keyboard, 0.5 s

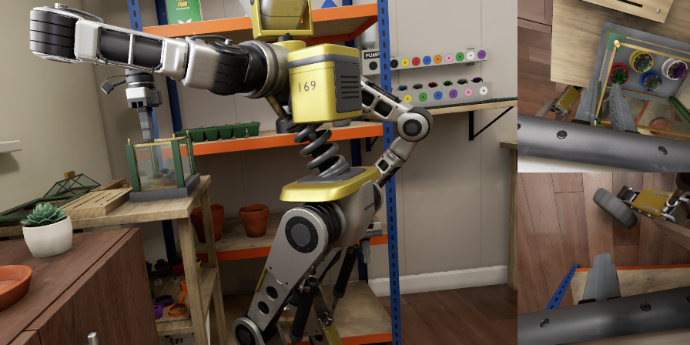R 302 505 1084, 0 99 -14, -98 -3 -20, 0. L -297 26 932, 0 100 0, -2 0 100, 16. Base. Camera 1033, -2 17 99, 99 10 0

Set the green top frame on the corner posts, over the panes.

L> a92 r30 s31 e1 z11
